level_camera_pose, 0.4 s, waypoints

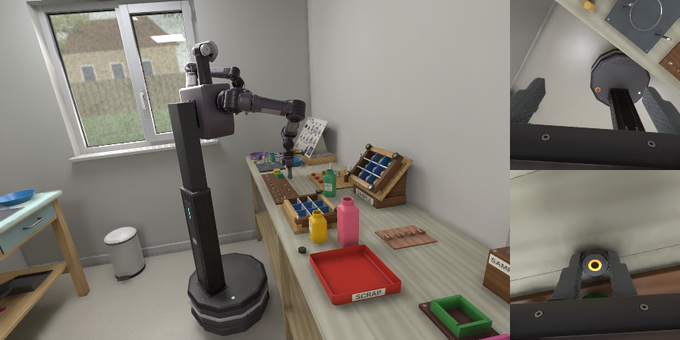R 169 536 1533, 0 100 0, -2 0 -100, 28. L -114 146 1878, 0 100 0, 62 0 -78, 110. Base. Camera 552, -3 30 95, 99 10 0
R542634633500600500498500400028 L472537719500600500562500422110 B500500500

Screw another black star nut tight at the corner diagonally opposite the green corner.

R542621631500600500499500400017
